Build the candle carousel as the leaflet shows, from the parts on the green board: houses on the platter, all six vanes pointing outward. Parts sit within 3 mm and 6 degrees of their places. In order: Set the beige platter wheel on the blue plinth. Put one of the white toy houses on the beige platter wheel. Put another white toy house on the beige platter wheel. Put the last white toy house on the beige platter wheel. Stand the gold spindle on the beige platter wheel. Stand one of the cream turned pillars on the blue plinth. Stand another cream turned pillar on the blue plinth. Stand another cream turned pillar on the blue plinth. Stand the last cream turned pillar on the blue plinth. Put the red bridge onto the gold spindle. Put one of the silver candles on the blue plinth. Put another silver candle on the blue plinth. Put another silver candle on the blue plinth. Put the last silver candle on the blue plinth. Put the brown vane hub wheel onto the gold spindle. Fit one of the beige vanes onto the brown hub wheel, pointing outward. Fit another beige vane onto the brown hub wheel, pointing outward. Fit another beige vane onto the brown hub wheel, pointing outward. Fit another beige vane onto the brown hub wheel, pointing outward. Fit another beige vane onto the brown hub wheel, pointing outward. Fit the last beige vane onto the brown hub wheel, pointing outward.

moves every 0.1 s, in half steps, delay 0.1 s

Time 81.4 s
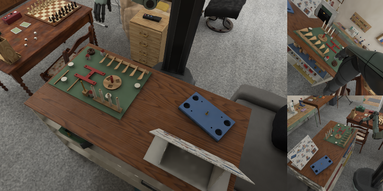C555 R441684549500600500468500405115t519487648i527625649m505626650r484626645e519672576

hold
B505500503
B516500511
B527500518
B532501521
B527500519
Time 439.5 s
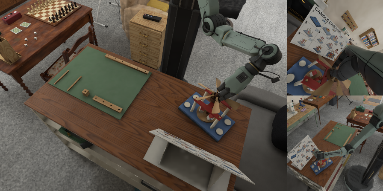C555 R604683375480597511422491438000t520544648i522566650m508553581r487550572e600646467

R500504500
hold
hold
R502500498502500502500
R502502496504500502500
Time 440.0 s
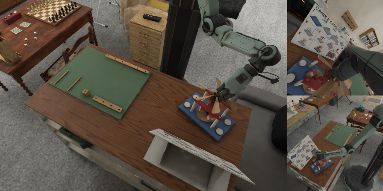C555 R604684375480597511422491438000t520544648i522566650m508553581r487550572e600647467

R504502494506500504500
R504502494508502506500
R504500496508502506500
R502502496506500504500
R500500498
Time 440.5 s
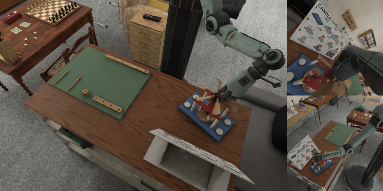C555 R605685374475595517422491438000t520544648i522566650m508553581r487550572e602642463

hold
hold
hold
hold
R500502500504500500500
R500502498506500500500
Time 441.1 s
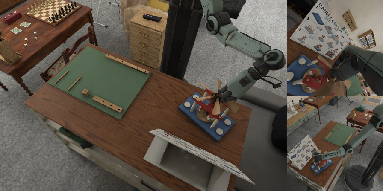C555 R605685373475595518423491437000t520544648i522566650m508553581r487550572e603641463

R500500498
hold
hold
hold
Rt500502500i500498500
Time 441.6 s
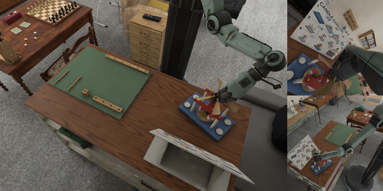C555 R605685373475595520422493437000t520544648i522566650m508553581r487550572e603639461

Rt500501500i500499500
R500500500t500499500i500501500
hold
Rt500499500
Rt500499500i500501500
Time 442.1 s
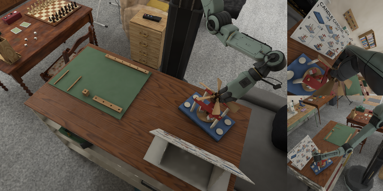C555 R605685373475595520423493437000t519543648i522568650m508553581r487550572e603639461

Rt500497500i499503500
hold
Ri499504500m500500503r500499503
Rm500498504r500499505
Ri500502500m500498505r500499506
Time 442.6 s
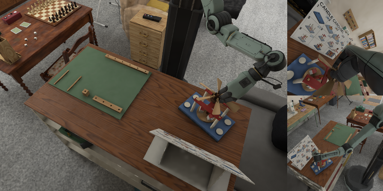C555 R605685373475595520423493437003t519540648i521571650m508553582r487549573e603639461

Rm499499504
Rr500500503
Rm500501502
Rm500501502
R500494500
R500480500
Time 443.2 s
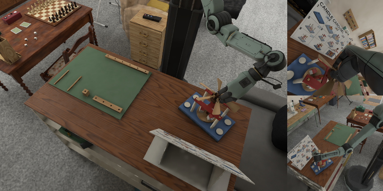C555 R605685373475595520423493437003t519540648i521573650m508552589r487548580e603639461

R500464498t500497500i499503500
R502448492t500493501i499507500
R502436484t500490501i499510500
R504426468t500489500i499511500
R506428460t500489500i499511500
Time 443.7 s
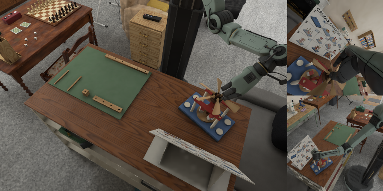C555 R605674371475595520423493437013t519534649i521579650m508552589r487548580e604636459

R506438462t500491500i499509500
R504456472
R502478488500500500500
R500494498
hold
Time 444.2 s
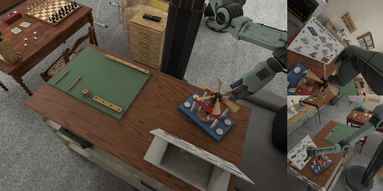C555 R606660363475594521422493437031t519522649i520591650m508552589r487548580e606623451

hold
hold
hold
hold
hold
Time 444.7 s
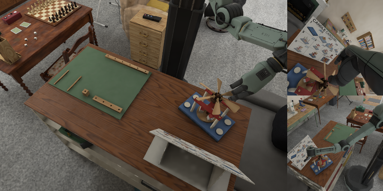C555 R606660363475595521422493437031t519521649i520591650m508552589r487548580e606623451

hold
hold
hold
hold
hold
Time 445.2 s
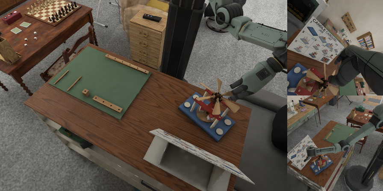C555 R606660363475595521422493437031t519521649i520591650m508552589r487548580e606623451

done
